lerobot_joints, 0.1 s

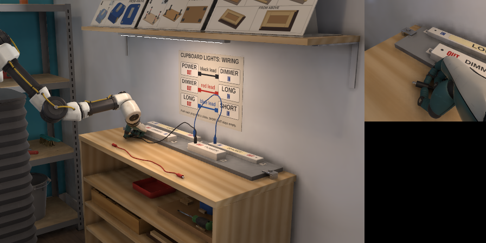R joints 26 25 69 62 -71 -17, 541 -295 2, -12 50 -86, 97 24 1, 1, tips 18 35 106, 19 57 107, 6 44 64, -10 42 57, -22 41 52. Torso joints 438. Base. Camera -561 -1989 568, 62 74 -24, 77 -64 0
{"j1.pos": 25.8, "j2.pos": 25.1, "j3.pos": 69.5, "j4.pos": 62.5, "j5.pos": -71.4, "j6.pos": -16.6, "grip.pos": 1, "thumb_x.pos": 17.7, "thumb_y.pos": 34.6, "thumb_z.pos": 105.7, "index_x.pos": 18.6, "index_y.pos": 56.6, "index_z.pos": 107.3, "middle_x.pos": 6.4, "middle_y.pos": 44.4, "middle_z.pos": 63.6, "ring_x.pos": -10.1, "ring_y.pos": 41.9, "ring_z.pos": 57.2, "little_x.pos": -21.7, "little_y.pos": 41.0, "little_z.pos": 51.8, "t1.pos": 438.3, "forward.pos": 0.0, "left.pos": 0.0, "turn_left.pos": 0.0}

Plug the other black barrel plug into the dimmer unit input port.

{"j1.pos": 25.5, "j2.pos": 26.1, "j3.pos": 74.5, "j4.pos": 59.1, "j5.pos": -72.2, "j6.pos": -18.2, "grip.pos": 0, "thumb_x.pos": 18.8, "thumb_y.pos": 45.6, "thumb_z.pos": 100.2, "index_x.pos": 20.6, "index_y.pos": 45.7, "index_z.pos": 101.8, "middle_x.pos": 6.4, "middle_y.pos": 45.4, "middle_z.pos": 63.0, "ring_x.pos": -10.6, "ring_y.pos": 43.1, "ring_z.pos": 56.8, "little_x.pos": -21.5, "little_y.pos": 41.5, "little_z.pos": 51.3, "t1.pos": 438.4, "forward.pos": 0.0, "left.pos": 0.0, "turn_left.pos": 0.0}
